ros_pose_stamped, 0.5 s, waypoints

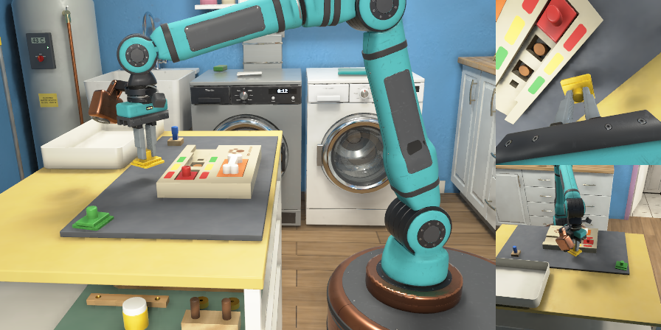R 742 180 80, 0 0 -100, 59 81 0, 18. Camera 434 1238 385, 7 -95 -30, -100 -6 -3
pose: {position: {x: 0.7423, y: 0.1805, z: 0.0797}, orientation: {x: 0.309, y: 0.951, z: 0.000, w: 0.001}}
gripper: {position: 0.0181}

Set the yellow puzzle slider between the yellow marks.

pose: {position: {x: 0.6325, y: 0.0263, z: 0.0808}, orientation: {x: 0.026, y: 1.000, z: 0.001, w: 0.001}}
gripper: {position: 0.0002}
